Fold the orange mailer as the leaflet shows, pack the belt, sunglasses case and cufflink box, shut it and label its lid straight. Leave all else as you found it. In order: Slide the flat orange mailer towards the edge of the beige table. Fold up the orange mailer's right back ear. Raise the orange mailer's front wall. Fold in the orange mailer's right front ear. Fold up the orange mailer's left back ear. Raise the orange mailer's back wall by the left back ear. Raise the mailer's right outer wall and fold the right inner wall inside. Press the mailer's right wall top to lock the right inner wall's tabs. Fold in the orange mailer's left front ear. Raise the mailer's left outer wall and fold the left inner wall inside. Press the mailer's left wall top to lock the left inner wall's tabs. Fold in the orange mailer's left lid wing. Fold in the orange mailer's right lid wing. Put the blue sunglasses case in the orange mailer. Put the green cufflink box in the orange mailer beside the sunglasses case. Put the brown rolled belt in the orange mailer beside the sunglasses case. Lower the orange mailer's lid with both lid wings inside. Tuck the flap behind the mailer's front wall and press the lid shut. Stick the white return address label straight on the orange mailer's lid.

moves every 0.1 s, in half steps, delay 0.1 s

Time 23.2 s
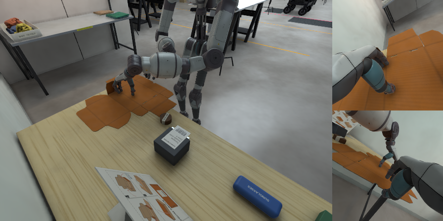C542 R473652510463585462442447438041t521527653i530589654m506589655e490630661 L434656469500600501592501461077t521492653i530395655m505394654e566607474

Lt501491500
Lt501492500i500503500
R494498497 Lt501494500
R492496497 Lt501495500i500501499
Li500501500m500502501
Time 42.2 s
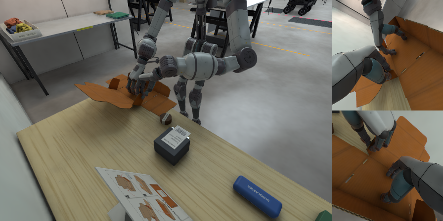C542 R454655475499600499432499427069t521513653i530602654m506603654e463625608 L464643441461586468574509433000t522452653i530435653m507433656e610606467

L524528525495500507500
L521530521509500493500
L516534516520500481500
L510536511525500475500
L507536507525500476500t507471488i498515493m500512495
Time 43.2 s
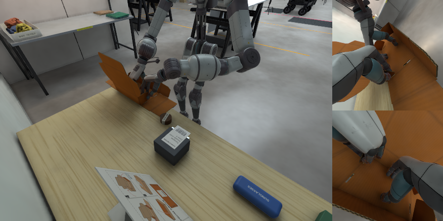C542 R454655475499600499432499427069t521514653i530603654m506604654e463625608 L471650448466591475574509433000t518452652i531436653m505434653e614606469

hold
L496518499507494493500t510476490i498512494m501510496
L488522502512482486500t509481493i498508496m501508497
L482526504515474480500t509485495i499506497m501507498
L478526503517470480500t509488496i500505498m500506498
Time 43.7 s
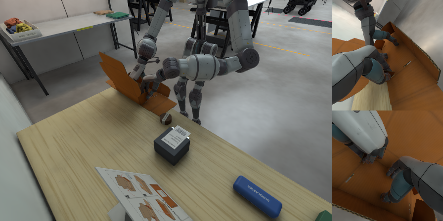C542 R454655475499600499432499427069t521514653i530603654m506604654e463625608 L470650449471593476578508437000t519452652i529435654m506433654e612607469

L478524501519468479500t508490498i500504499m500506499
L478524501517470480500t506492498
L480524499516476482500t504493498m501505499
L489528495512486486500t502493498
L497532496509494493500t501494498
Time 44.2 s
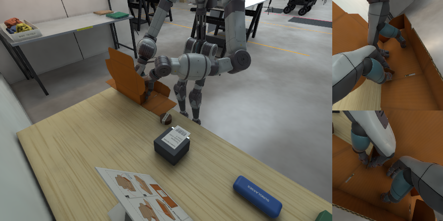C542 R454655475499600499432499427069t521514653i530602655m506604655e463625608 L466653451491598485591502460000t524452653i529433654m506434654e601609470

Li500504498
hold
L499520496502500498500t500493498i500503499
hold
Lt500494498
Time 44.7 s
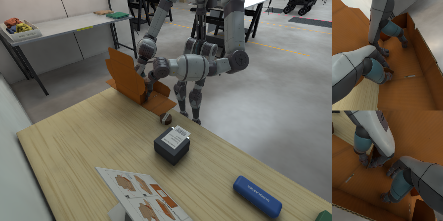C542 R454655475499600499432499427069t521514653i530602655m506604655e463625608 L466655451494599489592501462000t524453653i529434654m506434654e600609470

Li500503499m500503499
Lt499495499i500501500
L501520496
L501522496t499496499m500502499
Li501500500
Lt498497499i500501499
Li500501500m500502500
hold
R498516502t500499501 Lt499493498i500503499m500504499
R498498502t500498501i500502500m500501500e492496503 Lt499486496i500507497m500506498
R494468503t500503500i500496500m500496500 Lt500481493i500511495m501507496
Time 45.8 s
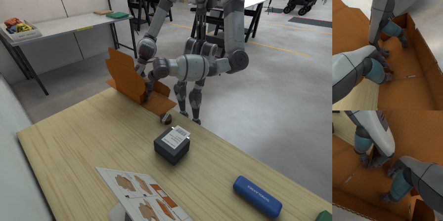C542 R454655476499600500432499427069t522515653i530603655m506604655e463625608 L466655451494599489592501462000t523453653i529434654m506434655e600609470

R489428508t500505500i500495500m500495500 Lt500481493m501507497
R487406512502500500500t500505500m500495500
R486404516504500497500t500504500i500496500m500495500e468476484
R479418523501500496500t500505500i500496500m500498500
R461444543495504493500t500499500i500499500
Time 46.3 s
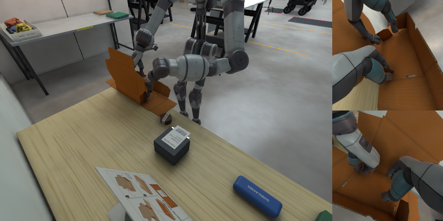C542 R451634479499600500432499427059t522519653i530598655m506598655e457621606 L466655451494599489592501462000t524452653i530434653m506434654e600609470

R448472561489510489500t499500500i500499500m500499500
R437490575484514488500t500499500
R432498582482514488500 L500520498499500494500
R432500582480514487500m500499500e497496617 L498520500494500487500
R432502582480514487500 L496520501491500481500
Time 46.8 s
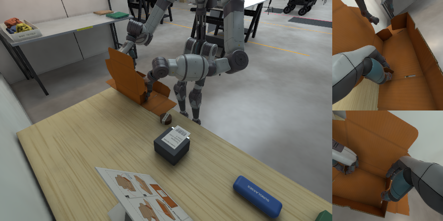C542 R437627497507599486425496434057t521519653i530596655m506597655e454621625 L466655451496599488592499462000t524452653i530435653m506435654e599609470

R432504582482514486500 L496522501491500477500
R440516583484512484500 L498522500491500477500
R453534583483508480500 L498522500489500477500
R463550586485504476500 L500522500489500475500
R465554587485502476500 L500522500489500475500
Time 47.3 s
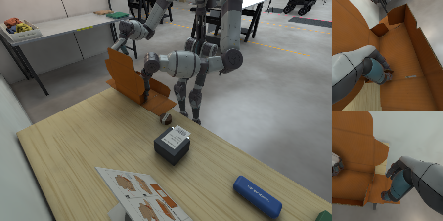C542 R422631519521593468418498442056t522519653i530596655m506596655e457617656 L465655452514597479590479463000t524454653i530435653m506436654e590606467

R465554587484502474500 L500522498491502481500
R465554585484500474500 L504522497494502489500
R465554585484500474500
R465554585486502474500
R471544568489502479500
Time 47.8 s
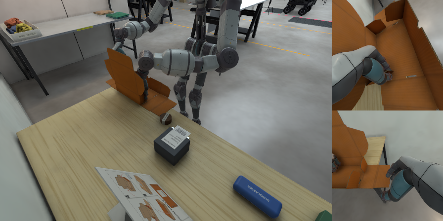C542 R414644542541579455419509442056t522519653i530596655m506596655e463608683 L464655452523594475588469463000t524455653i530436653m506437654e583604466

R484524534
R497508506499500496500
R501502496
hold
R501516496500500500500 Lt501472489i499514495m500507496
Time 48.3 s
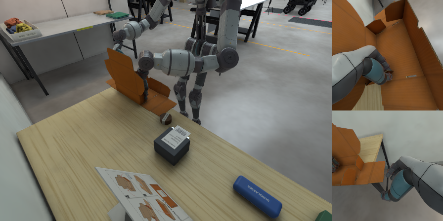C542 R411648549547574452419513442056t522519653i530596655m506596655e465604690 L464655452523594475588469463000t524455653i530436653m506437654e583604466

R503546496498500498500 L508522497494502497500t502469487i499516493m500508495
R505572493496500497500 L508524499492502499500t502468487
R505578491493502495500 L508526499490502499500
R516566484 L508526499492502497500
R534544469496500501500 L508524497494502497500
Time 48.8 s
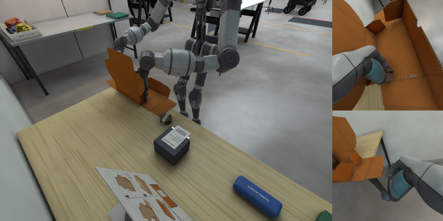C542 R413662547548571449420513442056t522519653i530596655m506596655e469609687 L464655452521594472588470464000t523455653i530437652m505438653e584605466

R547518455497502504500 L508524497
R552500451499504504500
R552484451499508506500t500501500
R552476451497508506500
R556474450495508511500 L506524499
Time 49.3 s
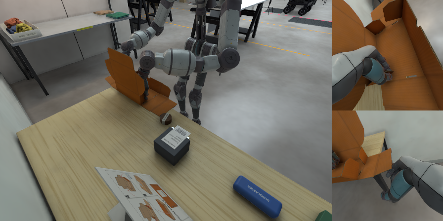C542 R425663536544571445417509445056t522520653i530596655m506596655e478617681 L464655452520594472588470464000t523455653i530437652m505438653e585605466

R550468451496510515500
R544468454494512519500
R529470462495516527500
R520472467498520531500t500497500i500503500m500503500
R516472468500522530500t500496500i500504500m500504500
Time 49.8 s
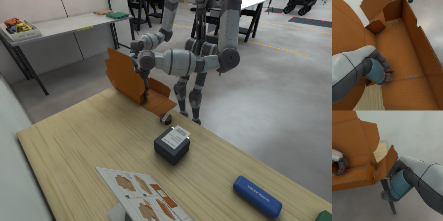C542 R435655525524574437411491456056t522520653i530596655m506596655e499629672 L464655452520594472588470463000t523455653i530437652m505438653e585605466

R520472467502522532500i500504500m500503500
R526470464504522532500e613524426
R527468462506520533500t500501500m500499500e594516433
R523466463508518533500t500501500i500499500e580510435
R519466463510516533500t500502500i500497500m500498500e563506441
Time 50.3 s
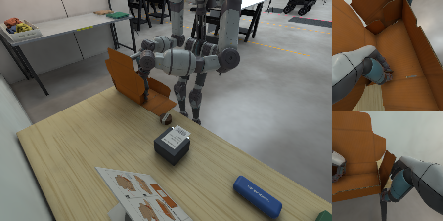C542 R439647516490578439410467473062t522517653i530600655m506599655e528637653 L464655452520594472588470463000t523455653i530437652m505439653e585605466

R515466462515512534500t500504500i500498500e538504453
R512472466516504532500t501512499i500493499m500496499e505504475
R508478473514496530500t502524496i500487498m500493498e464504505
R507486479514486526500t503532493i500481497m500490498e424502534
R508492485511476523500t502521495i501488498m500494499e398496556
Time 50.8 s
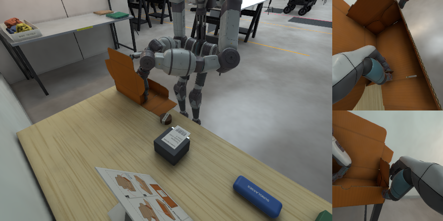C542 R442639509464578449421445471043t521529652i529592654m506593653e534638645 L464655452520594471588470463000t523455653i530437652m505438653e585605466

R508494487511470519500t502513497i501488498m500493499e393488561
R510498485511468519500t502503500i501493499m500497500e396484554
R508498485508472515500t502497502i501497500m500499501
Rt502495502i501502501m500502502
Rt502497501m500502501
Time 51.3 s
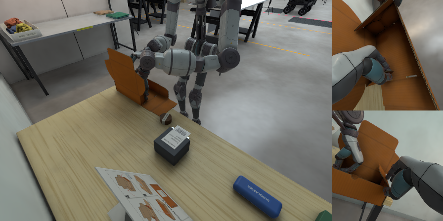C542 R444637507462577448441437450031t520535652i529585653m506587653e510635657 L464655452520594471588470464000t523455653i530437652m505439652e585605466

Rt502497501i501503501
Rt501497500m500501500
Rt501497500i501502500m500502500
R497504496t500493501i501505501m500506501
R497504494504498497500t500488501i500509501m500510501
